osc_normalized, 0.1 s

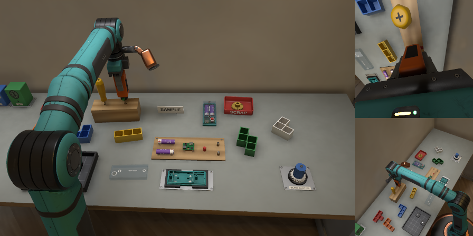R 215 630 170, 0 0 -100, 16 99 0, 42. Base. Camera 308 -332 846, 9 73 -68, 98 -17 -5

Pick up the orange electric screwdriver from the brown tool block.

[-0.001, -0.001, 0.058, 0.000, 0.000, 0.000, 0.42, 0.000, 0.000, 0.000]
